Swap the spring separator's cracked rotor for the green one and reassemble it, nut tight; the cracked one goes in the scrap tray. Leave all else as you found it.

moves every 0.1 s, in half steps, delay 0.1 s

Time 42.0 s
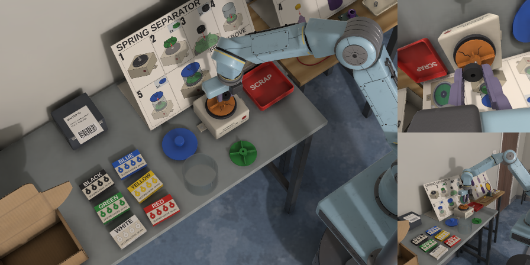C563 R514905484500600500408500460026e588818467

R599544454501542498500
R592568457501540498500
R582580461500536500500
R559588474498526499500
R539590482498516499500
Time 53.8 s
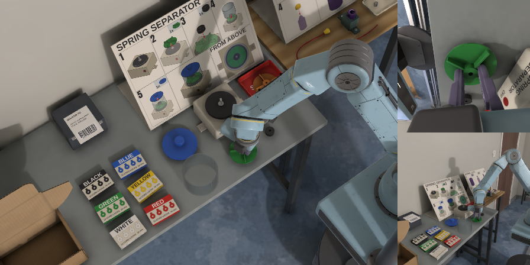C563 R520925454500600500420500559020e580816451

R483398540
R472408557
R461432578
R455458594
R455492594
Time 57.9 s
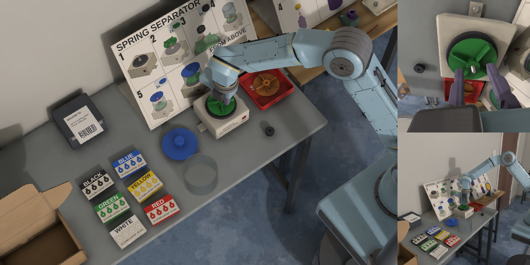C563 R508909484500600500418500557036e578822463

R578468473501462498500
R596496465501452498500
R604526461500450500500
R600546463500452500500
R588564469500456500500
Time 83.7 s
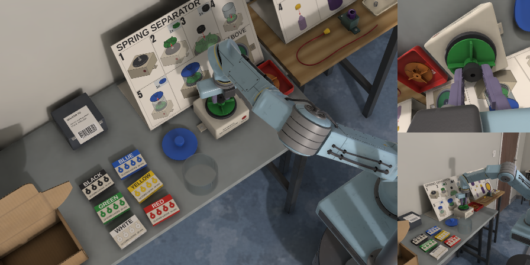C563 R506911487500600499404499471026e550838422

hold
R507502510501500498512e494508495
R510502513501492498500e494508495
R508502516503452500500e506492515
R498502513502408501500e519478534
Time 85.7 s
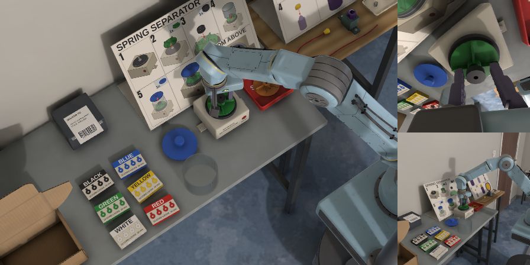C563 R499912485500600500591500541038e565827450

R512500487502384501500
R516500489502384501500
R518500493502386501500
R518500496500386500500
R517502500500388500500
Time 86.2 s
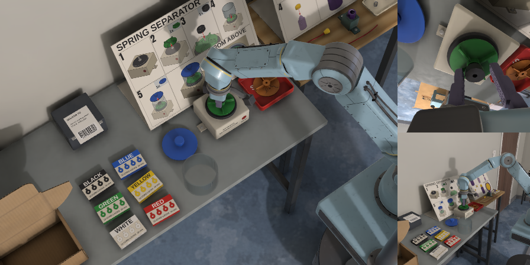C563 R503912483500600500506500600038e572824456

R516500505502388501500
R516498509502390501500
R513500512502392501500
R512500514500392500500
R508500513500390500500
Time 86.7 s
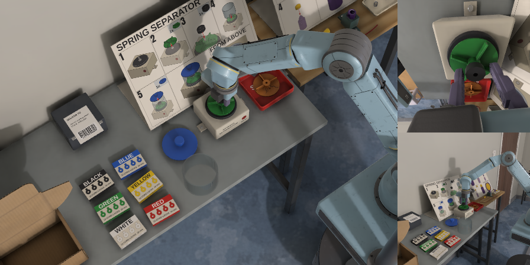C563 R507912485500600500417500556038e577824465

R504500515500394500500e511508528
R501502516502396501500e508510529
R497500518500396503500e509512532
R495500514499410502481
R492500504500450500500
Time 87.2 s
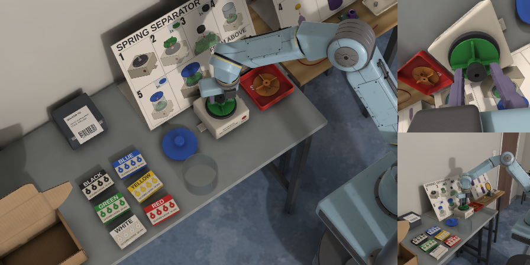C563 R507912489500600500408500462038e580827473

R492500497
R495500496
hold
hold
hold
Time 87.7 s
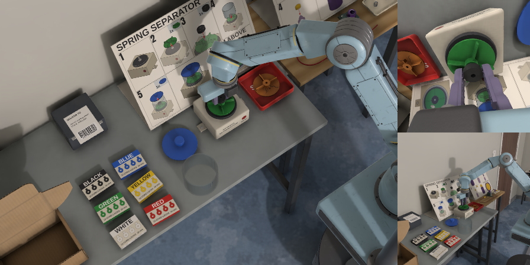C563 R506912489500600500413500450027e579827473

R502500501500500500490
hold
hold
R502500497498544499500
R503500492498588499500
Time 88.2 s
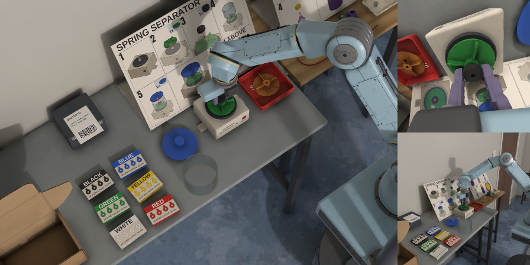C563 R506912488500600500408500461026e579827472

R503500490498604499500
R500500490498606499500
R497500490498606499500
R494500491500610497500
R493500492500610497500
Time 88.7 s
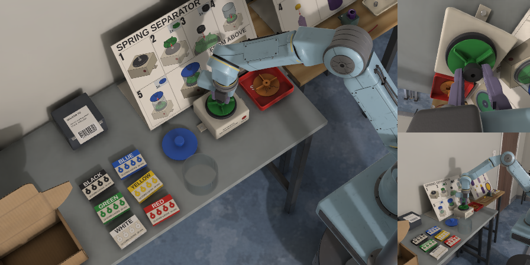C563 R506912485500600500417500556026e576824464

R491500496500612497500
R490500497498612499500
R487500500498612499500
R488500503498612499500
R488502506498614499500
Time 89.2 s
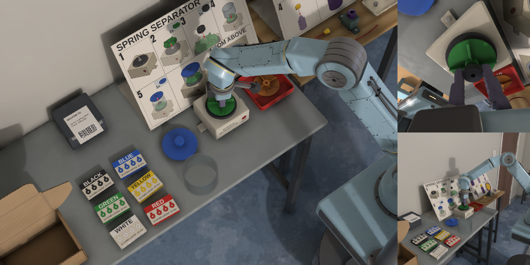C563 R503912483499600501505500600026e571824455

R488502509497618498500
R489502512497618498500
R491502516498616499500
R494502518498618499500
R496502519498616499500
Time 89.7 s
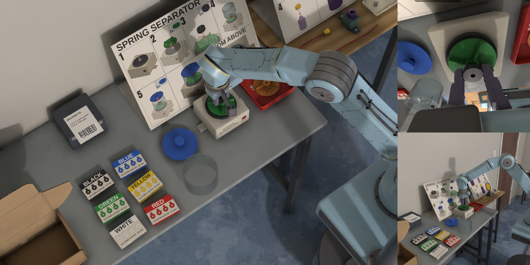C563 R500912485500600500591500541026e565826448

R500502520498616499500
R502502521500616500500
R504502521500616500500
R508502519500614500500
R511502518498616499500
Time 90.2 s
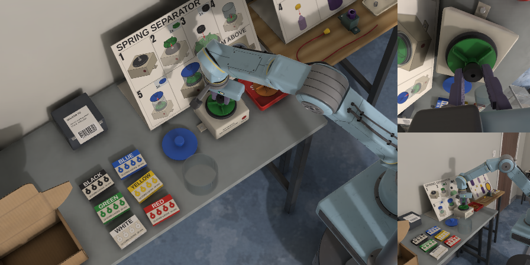C563 R500912488500600500579500438026e560829442

R512502517498616499500
R515502514500618497500
R516502512500616497500
R516502509500616497500
R515502506500618497500
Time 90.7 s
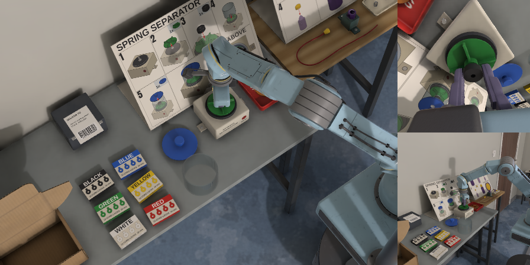C563 R503912489500600500482500402026e555832433

R515502504498616499500e475526456
R514502501500616500500e474528455
R511502498501616498500
R510500500500600497500
R505500504501556498500
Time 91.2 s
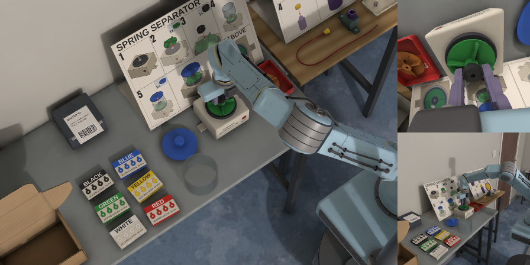C563 R506912487500600499407500464026e549839422

hold
hold
R507500510503502500511
R510500513503494500500e497504500
R508500519503452500500e505494516
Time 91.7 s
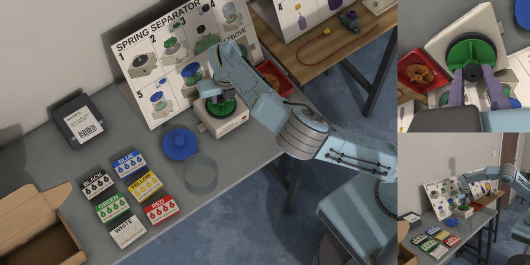C563 R507912488500600500405500470035e548840421

R496502515500408500500
R489500512500386500500
R484500511502382501500
R484500505502382501500
R482500504500384500500
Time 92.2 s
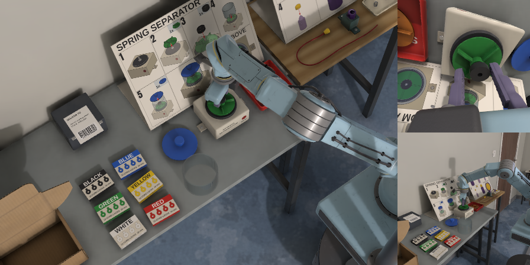C563 R504912492500600500472500404038e554834432

R482498501500384500500
R481500496502386501500
R484500491502384501500
R484500488500384500500
R487498488500384500500
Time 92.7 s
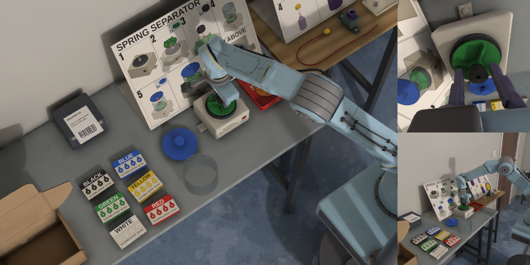C563 R500912490500600500573500431038e558831441

R492500484500386500500
R494500481500384500500
R499500482502384501500
R503500482502384501500
R507500480500384500500
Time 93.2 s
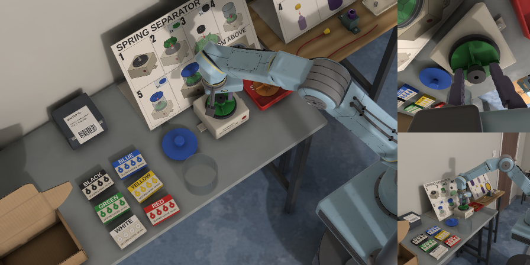C563 R499912486500600500595500531038e563827448

R509500484500384500500
R512500487502386501500
R516500489502384501500
R518498493500386500500
R518500499500384500500
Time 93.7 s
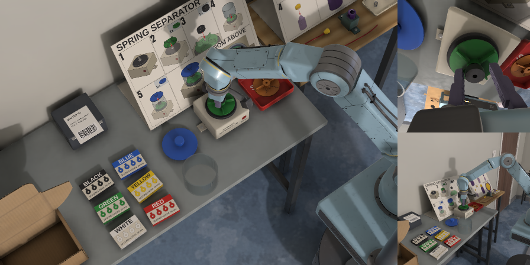C563 R502912483500600500516500599038e570824455

R517502500502386501500
R518500503502386501500
R517498508500386500500
R513500512500388500500e518500529
R509500514500390503500e517502528
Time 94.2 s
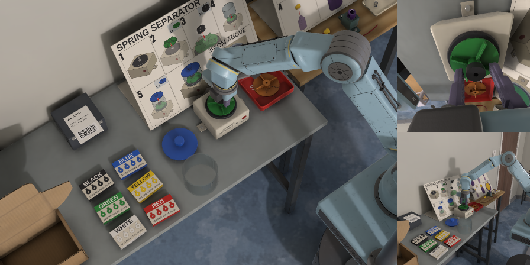C563 R507912485501600500422500563038e576823463

R506500515500390503500
R505500516500394500500
R501500516500394500500
R496500515502396501500
R493500512502414501481
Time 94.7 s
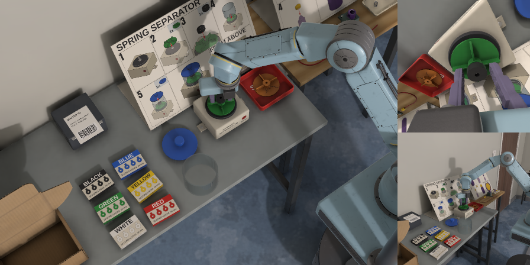C563 R507912489500600500405500467038e580826471

R492502504500458500500
R492500497
R497500498
R501500498500500500500
hold
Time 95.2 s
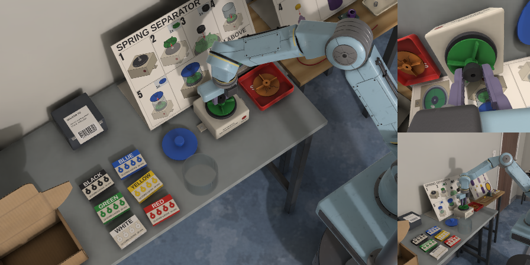C563 R506912489500600500414500450026e579827473

hold
R503500500500502500490
hold
hold
R504500495498546499500
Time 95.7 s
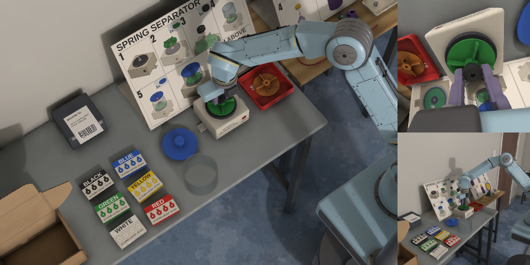C563 R506912489500600500414500450026e579827473

R504500491498590499500
R504500488498606499500
R501500488498606499500
R498500489498608499500
R496500489498606499500
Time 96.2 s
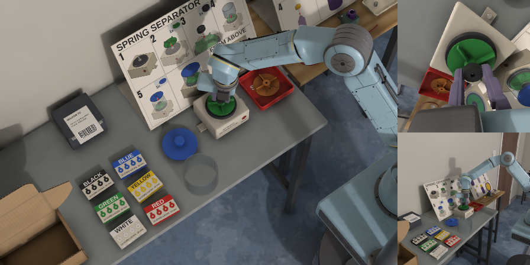C563 R506912486499600500408499538026e577824465

R493500492500610497500
R490500493500612497500
R488500496498612499500
R487500498498612499500
R486500502498614499500
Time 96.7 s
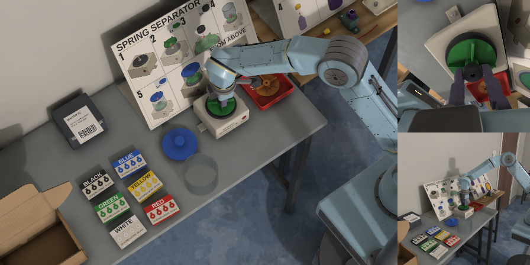C563 R504912484500600501485499599026e572824457

R486500505497614500500
R486500509497612500500
R489500512497612500500
R489500514497614500500
R492500517498612499500
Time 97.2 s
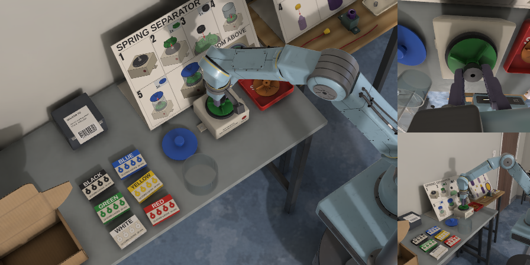C563 R501912484500600500580500560026e566826449

R496500519498610499500
R497502520500610500500
R502502521500610500500
R504502521500614500500
R507502520501612498500
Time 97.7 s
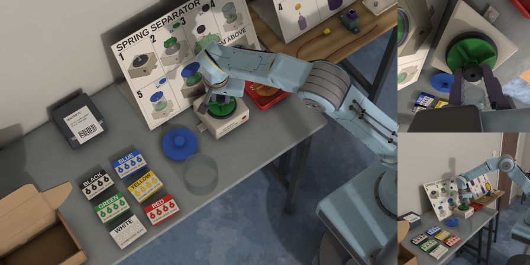C563 R500912487499600500592500462026e561828443

R510502520500610497500
R512502517498612499500e480514470
R514502515498612499500
R513502512500596497500
R512502511500578497500
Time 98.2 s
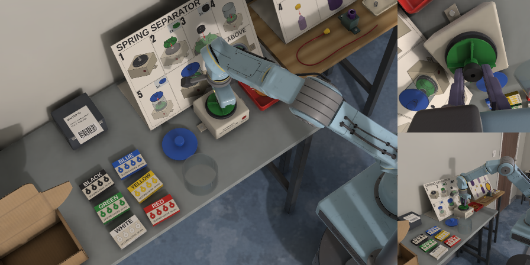C563 R502912489500600500517500401026e556832435

R511500508501566498500
R511500508500564500500
R511500508498566499500
R512500507500566497500
R510500507501552498500
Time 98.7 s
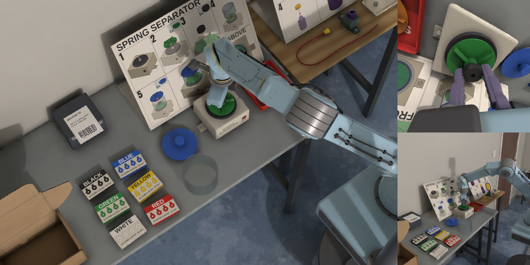C563 R504912489500600500459500409027e553834430

R496500502499480502500
hold
hold
R502500501
hold
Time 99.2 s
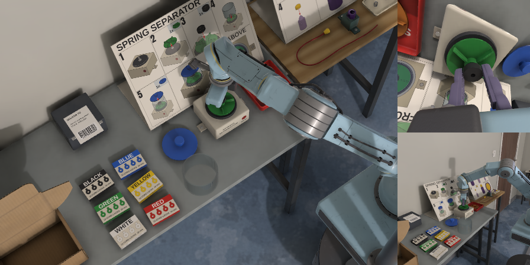C563 R504912489500600499465499406026e554834431

R503500502500508500500
R509500504501534498500
R512500504501556498500
R512500504501562498500
R508500503501550498500
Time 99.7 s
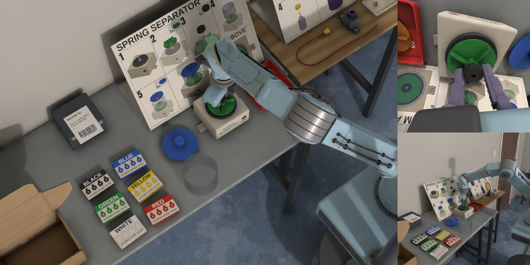C563 R505912489500600500438500421027e552835427

R506500505501528498500
hold
hold
R500500500500500500500
hold
hold
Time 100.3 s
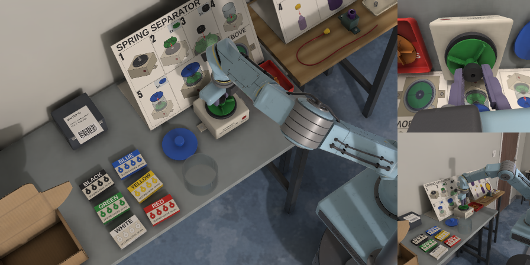C563 R505912488500600500430500429026e551836426

hold
R500500500
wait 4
R500500500500500500513
hold
hold
hold
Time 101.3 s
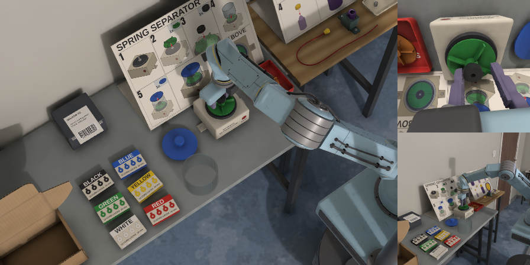C563 R505912489500600500430500429039e551836426

R503490502
R507470508
R503462500500482500481
R489470474500454500500
R474480445500428500500
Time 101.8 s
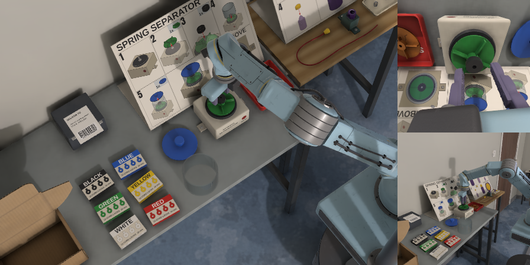C563 R505906487500600500442500419032e555832426

R467488430502410501500
R464494425502400501500
R464498425500398500500
R465502426501400498500
R464504425500400500500
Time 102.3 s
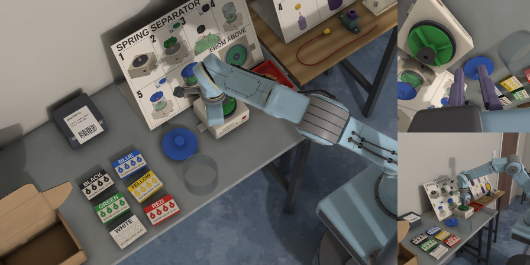C563 R496904468500600501528500404020e559827423

R463504422500400500500
R464506428500400500500
R464508425500400503500
R463510422499398502500
R465512424500398500500
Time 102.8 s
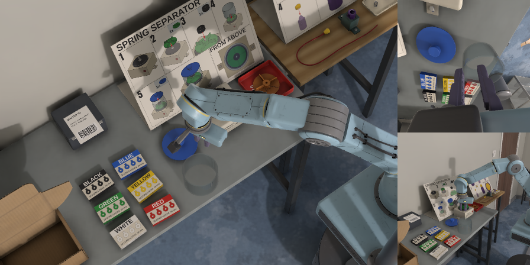C563 R486906447499600500594501466020e559828422

R464514425500398500500
R465518426502402501500
R468520433502412501500
R475522446500428500500
R484522465499452502500
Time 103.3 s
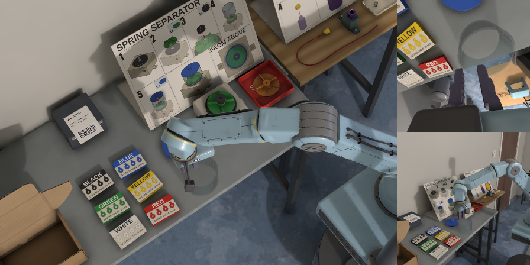C563 R477911429500600500588500548020e554833421

R492516481499474502500
R496508492500490500500
hold
hold
hold
hold
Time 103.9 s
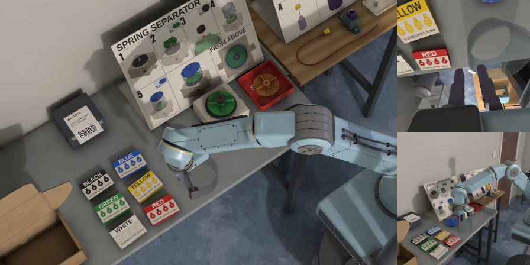C563 R476913427500600500581500558020e553835421

R502522501
R500542503500502500500
R500546503
R502534501500502500494
R506518502
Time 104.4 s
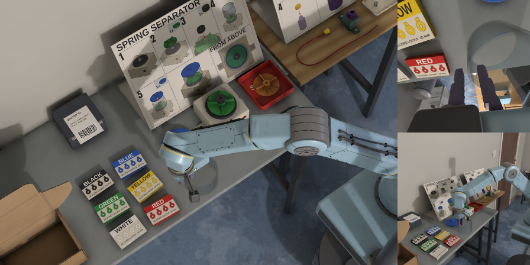C563 R476922427500600500582500557020e550837421

R508504506
R508498506
hold
hold
R500500500500498500486
